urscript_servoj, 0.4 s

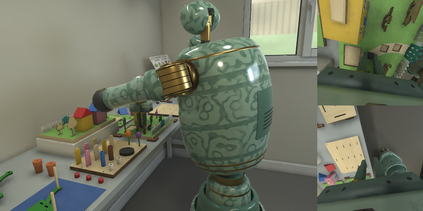R joints 127 84 -95 113 151 -136 -25, 404 -441 207, 0 -1 -100, -96 -27 0, 22. L joints 85 14 -84 97 112 -115 45, 463 10 18, 0 0 -100, -96 -26 0, 17. Torso joints 242. Base. Camera -338 862 420, 61 -75 -25, -79 -62 -5
servoj([2.2104, 1.4735, -1.6622, 1.9654, 2.6277, -2.3738, -0.4400]) # right
rq_move(203) # right
servoj([1.4775, 0.2498, -1.4597, 1.6931, 1.9495, -2.0053, 0.7791]) # left
rq_move(216) # left
set_torso([0.242])
set_base([0.000, 0.000, 0.0000])

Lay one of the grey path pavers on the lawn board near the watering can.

servoj([1.4750, 0.2502, -1.4615, 1.6950, 1.9453, -2.0035, 0.7800]) # left
rq_move(177) # left
set_base([0.000, 0.000, -0.0001])
